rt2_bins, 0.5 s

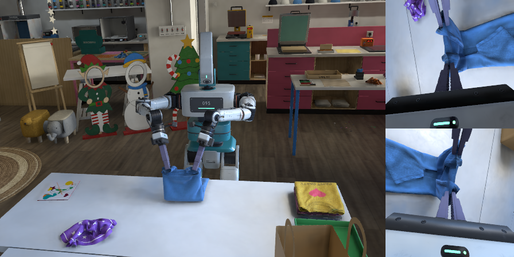R 715 -124 946, 43 29 -86, 89 0 45, 7. L 717 11 947, 43 -28 -86, -89 1 -45, 5. Base. Camera 2219 269 1725, -92 -16 -35, -16 99 -4

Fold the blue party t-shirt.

0 90 128 123 128 112 128 242 89 129 122 127 114 127 255 128 128 128
